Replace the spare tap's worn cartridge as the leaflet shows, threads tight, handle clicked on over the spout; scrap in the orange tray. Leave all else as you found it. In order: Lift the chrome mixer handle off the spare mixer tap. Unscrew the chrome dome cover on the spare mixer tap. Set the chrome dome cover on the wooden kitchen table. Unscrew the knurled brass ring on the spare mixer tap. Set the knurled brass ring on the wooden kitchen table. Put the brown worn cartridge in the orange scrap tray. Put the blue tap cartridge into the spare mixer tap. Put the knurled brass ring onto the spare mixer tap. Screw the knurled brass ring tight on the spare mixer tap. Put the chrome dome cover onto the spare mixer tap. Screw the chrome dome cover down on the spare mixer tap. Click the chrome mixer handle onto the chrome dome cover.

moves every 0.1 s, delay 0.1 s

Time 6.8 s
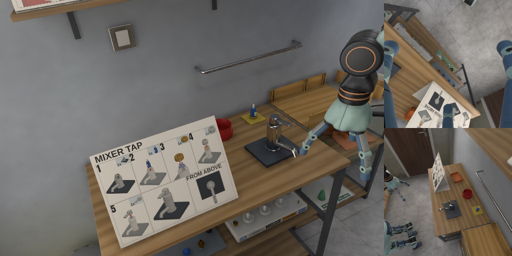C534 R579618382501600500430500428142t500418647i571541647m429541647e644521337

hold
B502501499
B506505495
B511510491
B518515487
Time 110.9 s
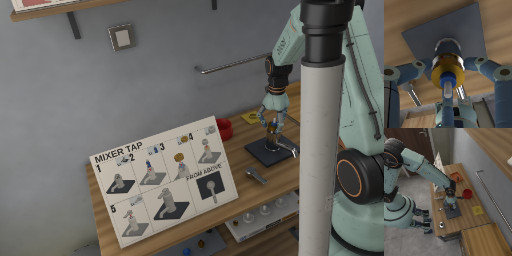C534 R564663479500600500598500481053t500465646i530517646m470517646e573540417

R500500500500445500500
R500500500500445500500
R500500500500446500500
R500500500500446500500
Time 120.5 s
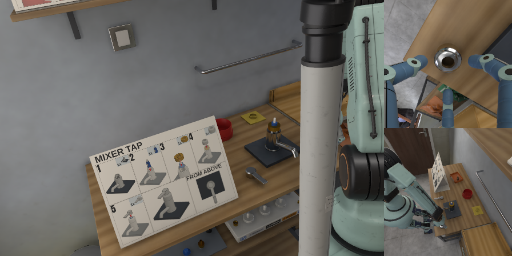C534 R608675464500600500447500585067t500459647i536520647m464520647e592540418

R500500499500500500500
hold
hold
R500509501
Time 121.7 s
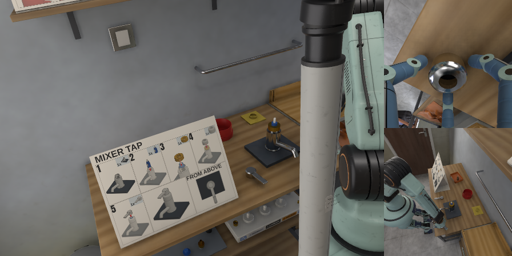C534 R608688464500600500447500585067t500459647i536520647m464520647e594548427

Rt500506500i495497500m505497500
Rt500502500i498499500m502499500
Rt500508498i491495498m509495498
Rt500506500i495498500m504498500
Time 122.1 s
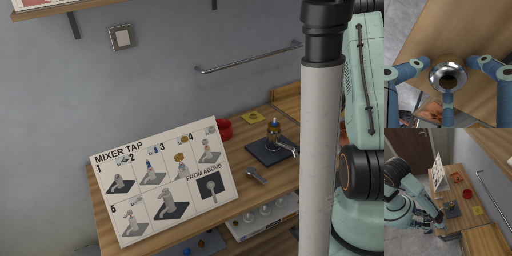C534 R608688464500600500447500585059t500462647i533518646m468519646e594548427

Rt500505500m504498500
Rt500499501i500501501m499500501
Rt500505499i492495498m508495498
Rt500512496i484491494m516491494
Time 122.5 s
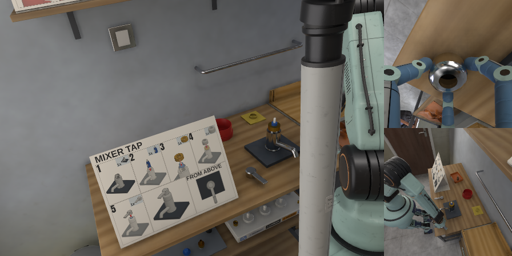C534 R608688464500600500447500585052t500466647i529517647m470517646e594548427

Rt500516494i480488491m521488491
Ri481489492m519489492
hold
hold
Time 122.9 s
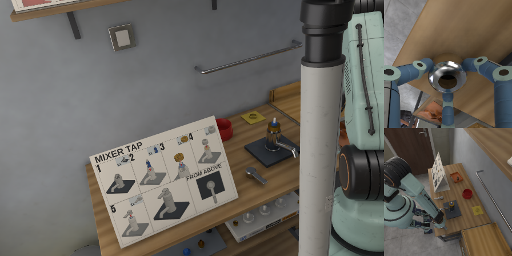C534 R608688464500600500447500585049t500467646i528516646m472516646e594548427

R500484500500498500500
R500467500500493500500
R497456500500477500500
R495449501500461500500
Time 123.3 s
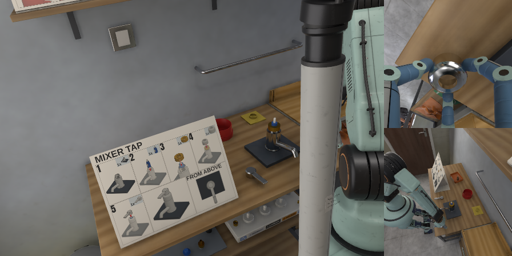C534 R608676464500600501434500575049t500467646i528516646m472516646e592541419

R493447503499452500500
R491450504499450499500
R484457507500450499500
R476464509499449500500
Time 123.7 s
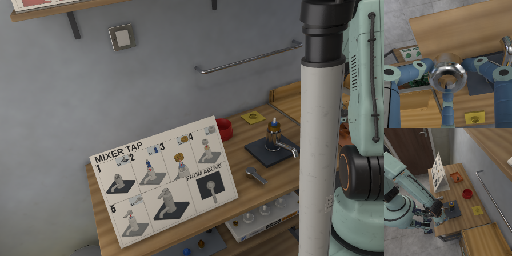C534 R603655466500600501400500509049t500467646i528516646m472516646e587531405

R467474512499450500500
R460480516500449500500
R455487518500450500500
R450490519499450500500
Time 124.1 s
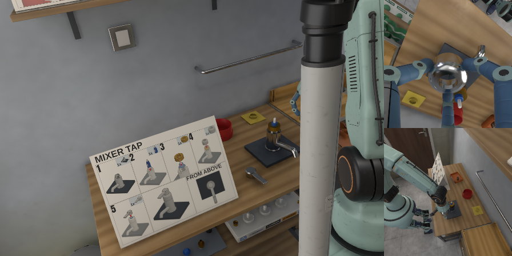C534 R586645472501600501422501437049t500468646i528516646m472516646e582530402

R449492520500450500500
R452493519500452501500
R466503513500458501500
R481512507500467501500
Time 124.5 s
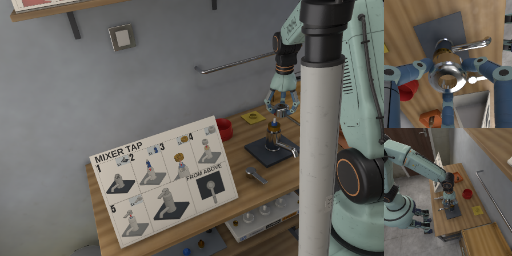C534 R566643478501600500483500402049t500468646i528516646m472516646e576533406

R493510503500481501500
R498503501
hold
hold
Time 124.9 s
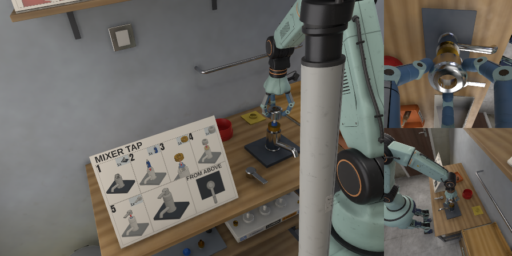C534 R564646479500600500499500400049t500468646i528516646m472516646e575534408

R501511500
R501521500
R500525500
R500523500501500500500
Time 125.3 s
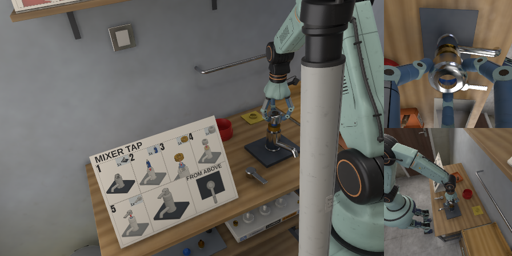C534 R564653479500600500499500400049t500468646i528516646m472516646e574536412

R500519500
R500514500
R500511500
R500510500
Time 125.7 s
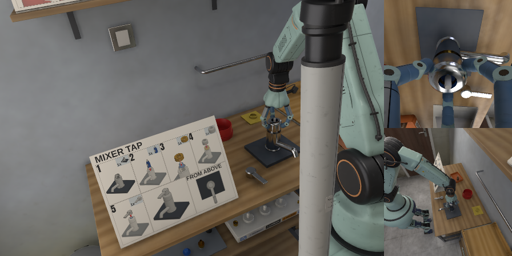C534 R564660479500600500499500400049t500468646i528516646m472516646e573539415

R500506500
hold
hold
R501501500500522500500
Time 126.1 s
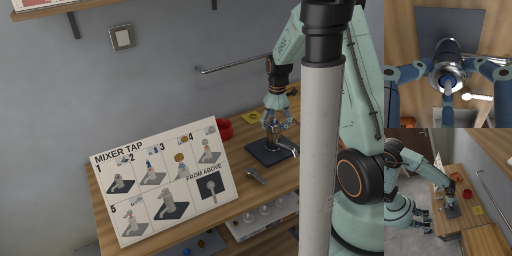C534 R564662479500600500499500400049t500467646i528516646m472516646e573539416

R501501500500544500500
R501501500500552500500
R501501500500551500500
R501501500500552500500
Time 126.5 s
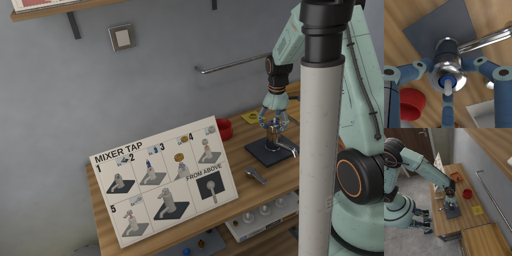C534 R564662479500600501435500424048t500468646i527516646m472516646e573539416

R501501500500553501500i482490493m518488492
R501501500500552501500
R501501500500552500500
R501501500499553500500
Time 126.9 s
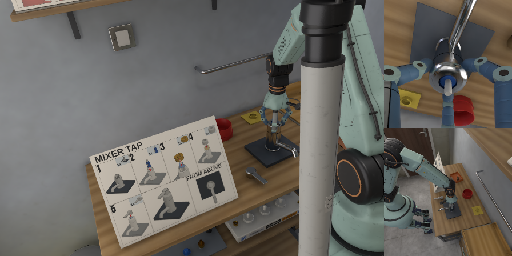C534 R564662479500600501400500493049t500468646i527516646m472516646e573539416

R501501500500552501500
R501501500500551500500
R501501500500552500500
R501501500500552501500
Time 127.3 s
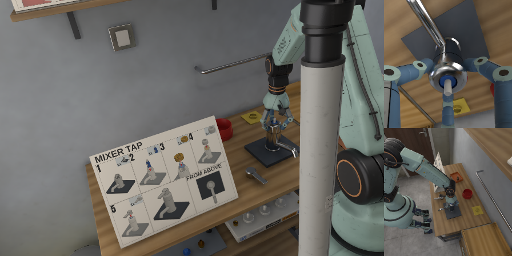C534 R564662479500600501424500565049t500468646i528516646m472516646e573539416

R501501500500552501500
R501501500500552500500
R501501500500552500500
R501501500500552501500
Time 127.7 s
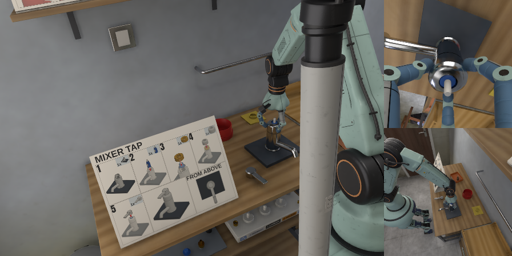C534 R564662479500600501493499600049t500468646i528516646m472516645e573539416

R501501500500553501500
R501501500500552501500
R501501500500552501500
R500501500500552500500
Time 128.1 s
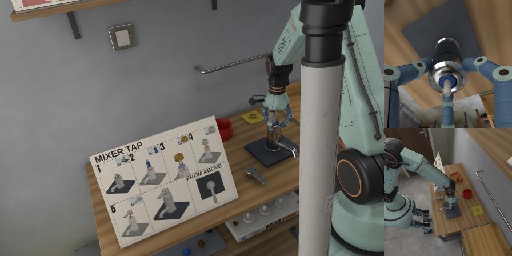C534 R564662479500600501566500575049t500467646i528516646m472516645e573539416

R500501500500552500500
R500501500500552501500
R500501500500552501500
R500501500500551500500
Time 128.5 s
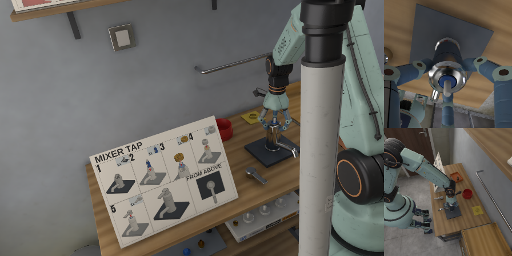C534 R564662479500600500600500506049t500467646i528516646m472516645e573540416

R500501500500551500500
R500501500500552501500
R500501500500552501500m517487493
R500501500500552500500
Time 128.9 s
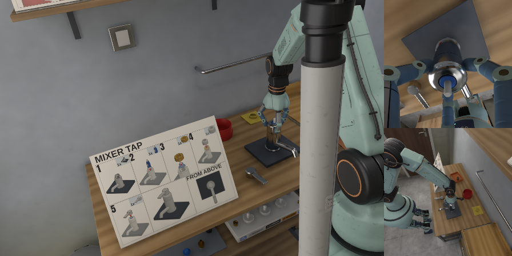C534 R564662479500600500575500434049t500467646i528516646m472516645e573540416

R500501500500548500500
R500501500500529500500
R500501500500511500500
hold
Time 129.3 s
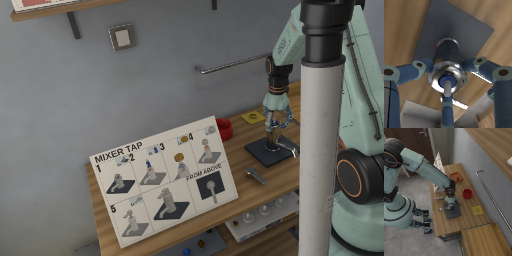C534 R564662479500600500538500407049t500467646i527516646m471515645e573540416

hold
R500501500500498500500t500511497i486493495m514491495
Rt500504499i495497499m505497499
R500501500500497500500t500499500i501500500m499501500
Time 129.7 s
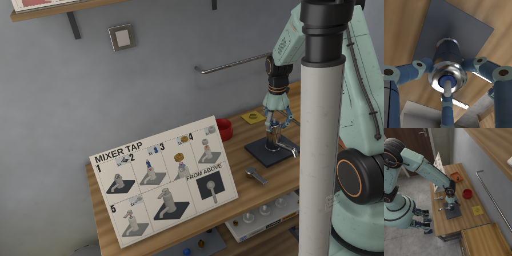C534 R564662479500600500539500408049t500467646i527516646m471515645e573540416

R500501500500493500500t500497500i503501500m498502500
R500501500500475500500t500496500i504502500m497502500
R500501500500456500500
R500500501500447499500t500499500
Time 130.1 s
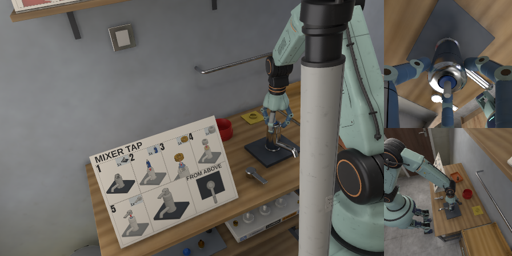C534 R564663479500600500569500428057t500463646i531518646m468517646e573540417

R500499501500445499500t500499500i502501500m498502500
R500499500500446500500i502501501m498502501
R500500500500446500500t500499501i502501501
R500500500500445500500
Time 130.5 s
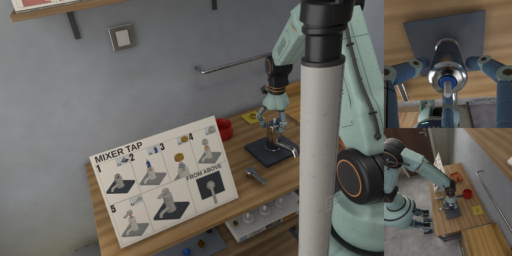C534 R564662479500600500600500504061t500462646i533519647m466519646e573540417

R500500500500446500500t500499500i501501500
R500500500500445500500
R500500500500446500500
R500500500500445500500
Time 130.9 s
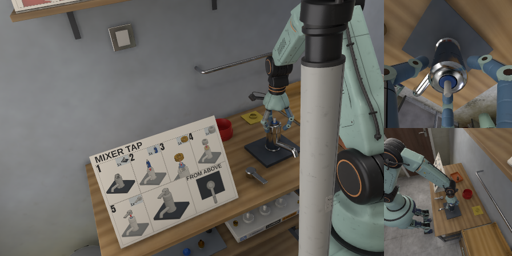C534 R564662479500600500566500575063t500461646i534520647m466519647e573540416

R500500500500445499500
R500500500500445499500
R500500500500446500500
R501500500500445500500
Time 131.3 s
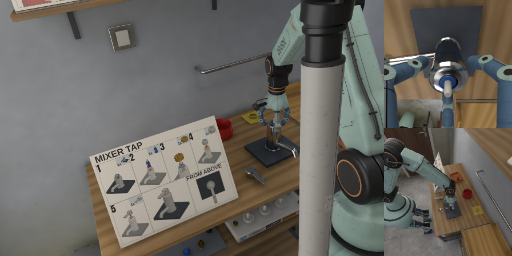C534 R564662479500600500488500599063t500461646i534520647m466519647e573540416

R500500500500445499500
R500500500500445499500
R500500500500445500500
R500500500500445500500
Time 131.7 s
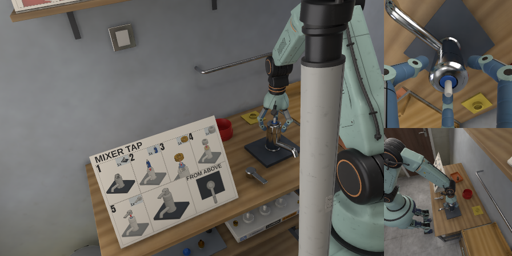C534 R564662479500600501419500559063t500461646i534520647m466519647e573540416

R500500500500444499500
R500500500500445499500
R500500500500446499500t500505500i495497500m505497500
R500500500500446499500t500502500i497498499m503499499
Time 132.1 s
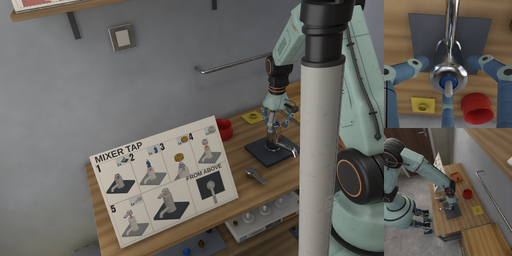C534 R564662479500600500402500478061t500461646i534520647m466519647e573540416

R500500500500450500500t500511498i486492496m514492496
R500500500500468500500t500504500i496497500m504498500
R500500500500487500500t500504501i501501501m499501501
R500500500500496500500t500504499i493495498m508497498
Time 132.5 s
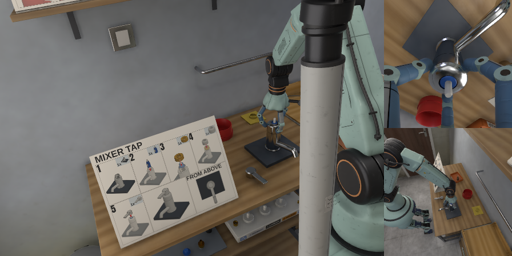C534 R564662479500600500425500434052t500467646i529517646m470516646e573540416

R500500500500498500500t500515495i479488491m522489491
Rt500524489i468481482m533482482
Rt500524489i468482482m533482482
Ri469483483
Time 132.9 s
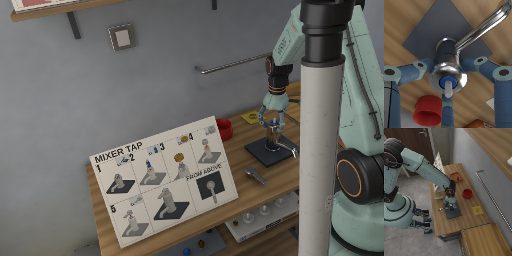C534 R564662479500600500426500433048t500469645i528516645m471515646e573540416

Rm532483483
R500499500500504500500t500523490
R500499500500522500500
R500499500500542500500
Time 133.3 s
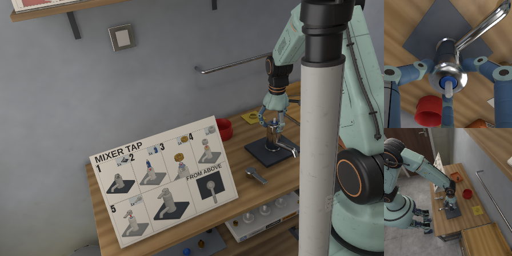C534 R564662479500600500417500444048t500469645i528516645m471516646e573540417

R500499500500552500500
R500499500500554500500
R500499500500553501500
R500500500500554501500
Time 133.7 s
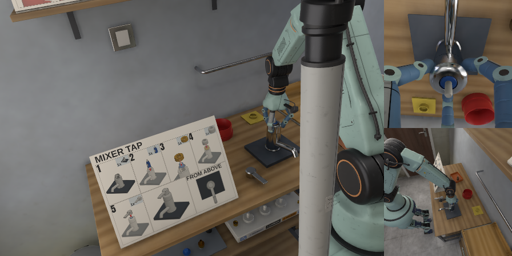C534 R564662479500600500402500520048t500469645i528516645m472516646e573540416

R500500500500554500500i468484483m532483483
R500499500500553500500
R500499501500553501500
R500500501500554501500
